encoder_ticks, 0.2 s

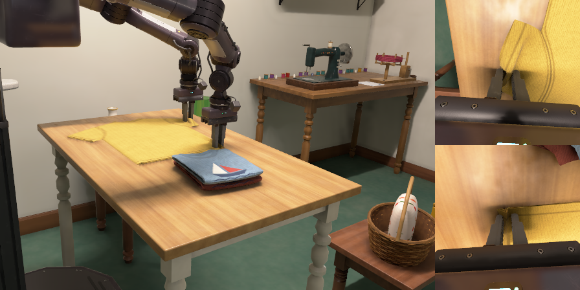R joints 73 25 -102 65 -66 -6 41, 539 -159 794, 0 0 -100, -100 0 0, 13. L joints 76 4 -117 31 -63 15 34, 618 152 795, 1 0 -100, -100 0 -1, 14. Torso joints 779. Base. Camera -223 -1171 1211, 57 76 -32, 81 -59 5
2880,2327,891,2792,1292,1976,2517,13,2912,2097,721,2397,1337,2217,2431,14,779,0,0,2048

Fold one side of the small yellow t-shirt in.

2876,2332,890,2798,1295,1973,2519,11,2912,2113,730,2423,1338,2205,2438,12,779,0,0,2048
